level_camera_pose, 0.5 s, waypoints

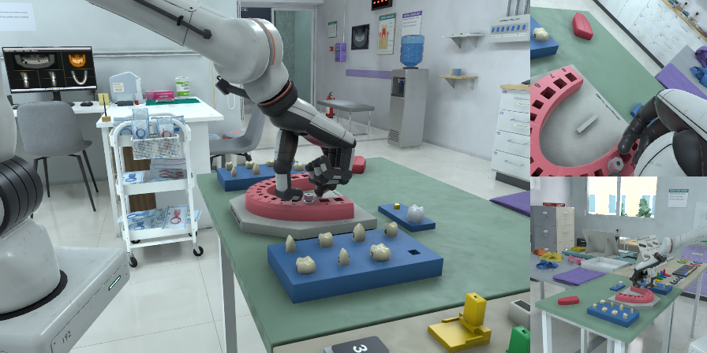R 76 247 680, 0 100 -1, 85 1 52, 14, tips 25 41 154, 25 92 157, 9 61 105, -14 57 94, -30 55 84. Base. Camera 301, -1 28 96, 100 2 0
R519562420500600499585501552014t500500500i500500500m500500500r500500500l500500500 B500500500

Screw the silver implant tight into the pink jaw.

R520562421499600500537500593015
